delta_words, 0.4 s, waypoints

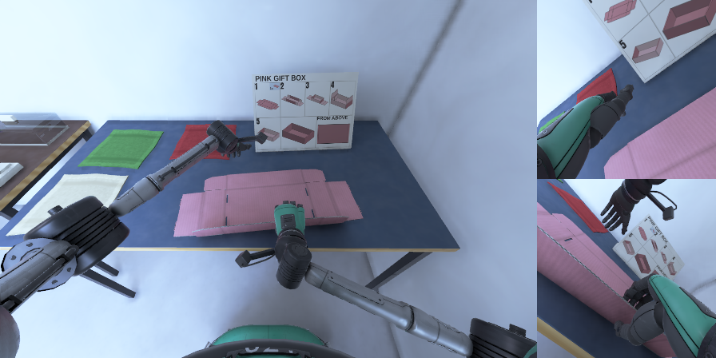R 48 526 302, 14 91 38, -10 -37 92, 31, tips 15 23 124, 21 70 125, 4 70 125, -12 70 122, -28 71 109. L -115 506 530, -1 100 -1, 10 -1 -99, 0, tips 64 -96 79, 23 -80 105, 5 -84 112, -13 -78 105, -32 -69 91. Base. Head 0 44. Camera 575, 0 74 67, 100 0 0

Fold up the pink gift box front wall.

R close 11t500504500i500492500m500492500r500492500l500492500 L right 0t500500500i500500500m500500500r500499501l500500500 B500500499 E501499
